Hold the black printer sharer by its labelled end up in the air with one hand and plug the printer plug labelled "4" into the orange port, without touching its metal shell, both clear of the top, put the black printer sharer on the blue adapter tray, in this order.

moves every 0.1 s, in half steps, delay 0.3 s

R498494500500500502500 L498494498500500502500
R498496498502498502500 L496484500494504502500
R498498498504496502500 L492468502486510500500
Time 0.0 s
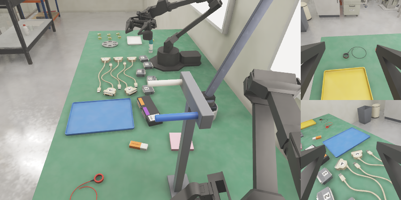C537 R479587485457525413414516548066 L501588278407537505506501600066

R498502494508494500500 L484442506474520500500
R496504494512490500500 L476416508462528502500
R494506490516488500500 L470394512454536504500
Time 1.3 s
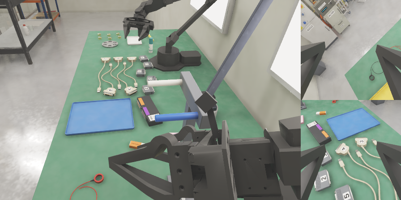C537 R479593479475550417405504530066 L490552288410536524543565563066

R488518476530476506500 L499438580448546532500
R490520478530476506500 L501448586448548530500
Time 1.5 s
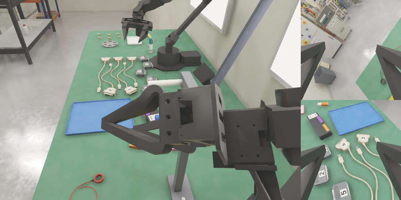C537 R479595478479555419403501526066 L489547292410534528544574551066

R490520478530476506500 L501456590450550528500
R492522476530476506500 L501466594452552526500
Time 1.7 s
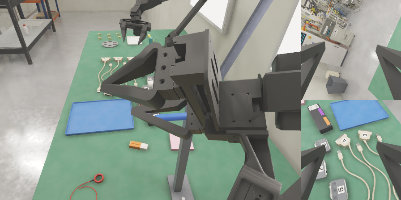C537 R478596476484561422402499520066 L489542298411531533542584534066

R490522474530476506500 L503472596454552524500
R490524472530476508500 L503478602454554522500
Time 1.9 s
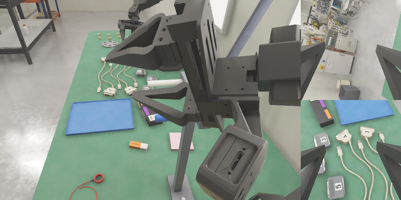C537 R478598475488567427401497513066 L489538304413530540539591516066

R490524472530476508500 L503484610454556518500
R490526470530476508500 L503494616454558516500
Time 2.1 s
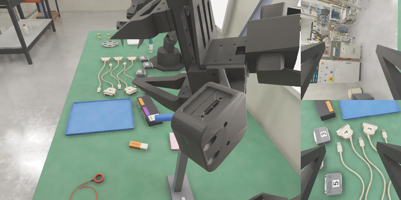C537 R478601473493574433400495504066 L489536313419531549533594494066

R490526472530476508500 L505502622454558516500
R488526470530476510500 L509512628452558514500
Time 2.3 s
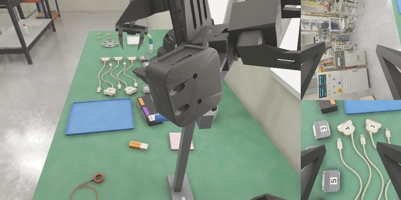C537 R478603471496580440400493498066 L490535320425534557526594478066

R488524470528476510500 L511520634452558514500
R488522468528476510500 L513530642452558514500
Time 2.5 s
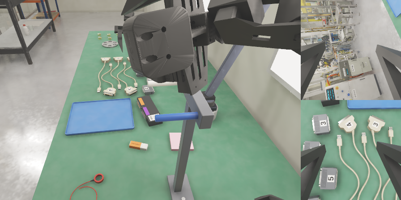C537 R478605470498583445401492492066 L490535327431538561521592467066

R490522466528476510500 L519544648452556516500
R490524464528476512500 L523558654452554518500
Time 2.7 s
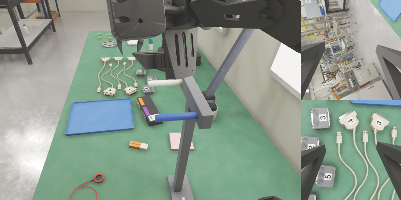C537 R477609468500589454402492484066 L490537339442546567509586449066

R492526464528476512500 L527570656452552520500
R494528464528476512500 L529580654454550522500
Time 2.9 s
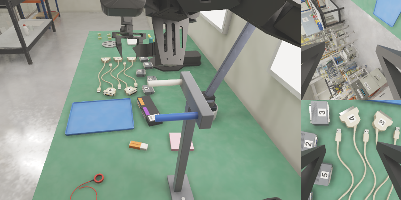C537 R477611466501592461403491477066 L491540349451554568498578438066

R494528464528476512500 L533588648456548524500
R494530464528476512500 L539596640460546526500
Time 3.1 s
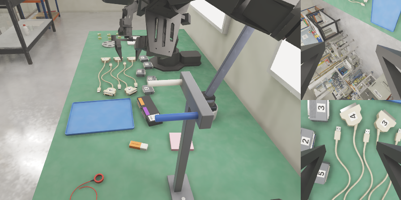C537 R477613463501595468405491470066 L492545361458561567486569429066

R496530466528476512500 L545602630462544530500
R498530466530476512500 L545610616466544532500
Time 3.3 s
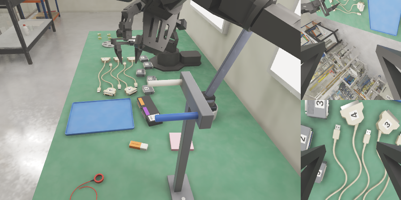C537 R477616461500597476407491464066 L494552372464568564473558423066

R496530466530478512500 L541620600468544534500
R494530466530478512500 L535636576470546534500
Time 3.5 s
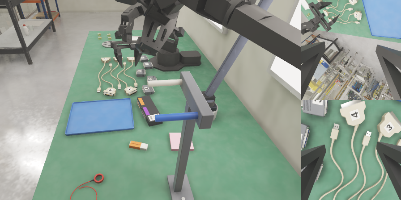C537 R476619459499599484410492457066 L497561383467573559461547421066

R494532466528478512500 L534656552472546532500
R494530468526478512500 L530666526474546530500
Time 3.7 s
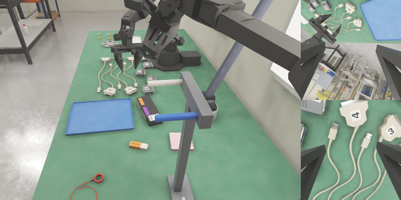C537 R476622457497600492413493451066 L500570392468576556448535422066

R494526468524480512488 L526668504478544528500
R496522470522482510500 L522664480482544526500
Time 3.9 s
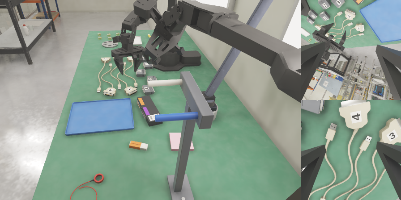C537 R476624455494600500416495446066 L503581397467578553436523426066

R496518472520486510500 L516658460484542522500
R498516476516488510500 L516640448488538518500
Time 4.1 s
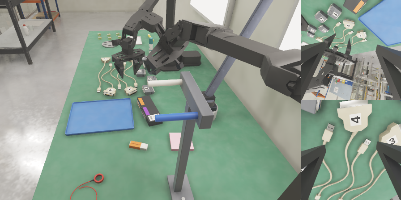C537 R476627453491599506419496441066 L505594399468580551426513434066

R498512478514488510500 L516618440490532514500
R498508480512490508500 L514592442494524512500
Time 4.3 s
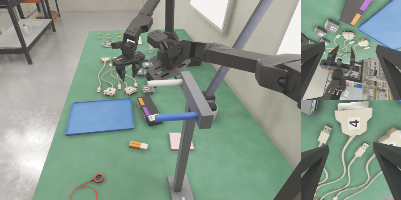C537 R476630451488599512422498437054 L506607398468580550418504442066

R496506482510490508500 L512568450496518508500
R496502486 L508544464498512506500
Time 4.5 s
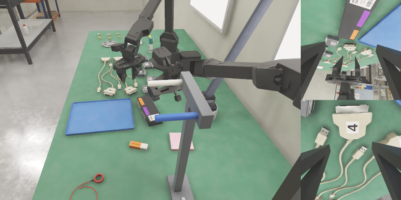C537 R476631450486598516424499435054 L508616395470581550414499449066

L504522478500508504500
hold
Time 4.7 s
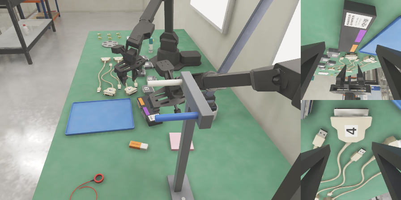C537 R476632449484597519426500433054 L509624390471581551410495456066

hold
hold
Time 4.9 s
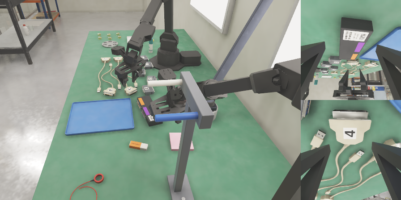C537 R476633448482596521427501432054 L510629387472581551409493460066

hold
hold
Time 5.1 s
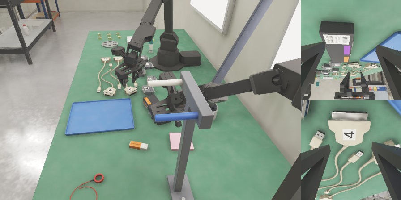C537 R476633448481596521428501431054 L510630386472581551408493461066

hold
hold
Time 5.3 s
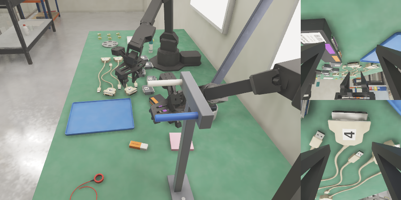C537 R476633448481596521428501431054 L510631385472581551408493461066

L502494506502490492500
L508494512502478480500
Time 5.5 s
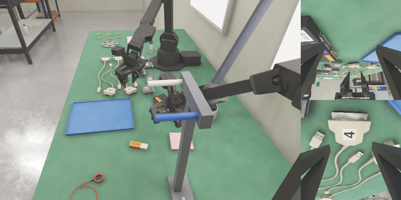C537 R476633448481596521428501431054 L510631385472581551408493461066

L516498516498462466500
L524502522496454456500
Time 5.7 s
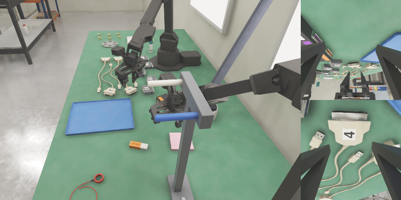C537 R476633448481596521428501431054 L510631385472581551408493461066

L536508522492448450500
L544512522490446446500
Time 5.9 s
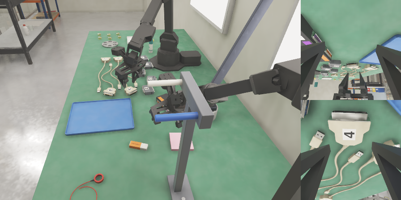C537 R476633448481596521428501431054 L511631385473583549411498455066

L552514522488446442500
L558514524486448442500
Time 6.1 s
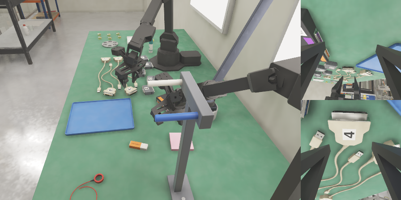C537 R476633448481596521428501431054 L512632386476586545415505447066

L564514524484450440500
L570512526482450440500
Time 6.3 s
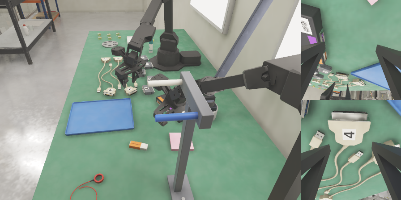C537 R476633447481596521428501431054 L515633387483590540426515434066

L574508529480452440500
L576502531478454440500
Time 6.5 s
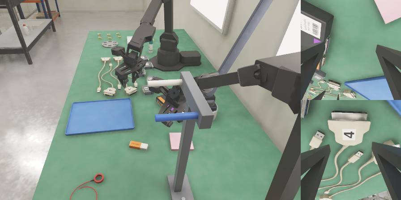C537 R476633447481596521428501431054 L521636388495594533443524421066

L570498530478458444500
L564494528480464448500
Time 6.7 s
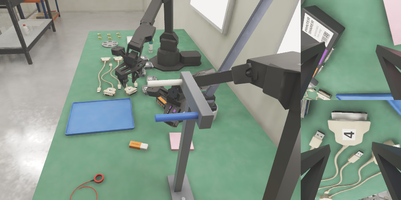C537 R476633447481596521428501431054 L526637390506596528459528413066

L552492526484472456500
L542492522488478466500
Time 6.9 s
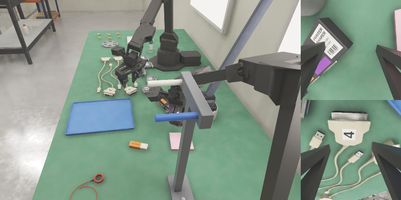C537 R476633447481596521428501431054 L532638391519595523475527407066

L526492518494486478500
L514490514
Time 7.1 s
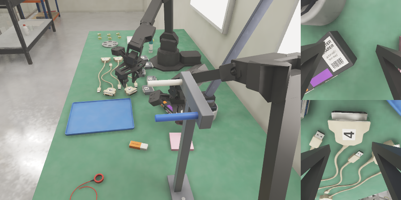C537 R476633447481596521428501431054 L536639392527594521486525404066

hold
hold
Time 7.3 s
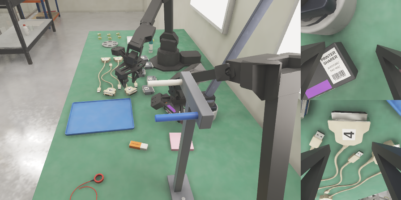C537 R476633447481596521428501431054 L540639394537591518496521402066

R496498500500502502500 L494494518
R494502506500504502500 L490500524504498500500
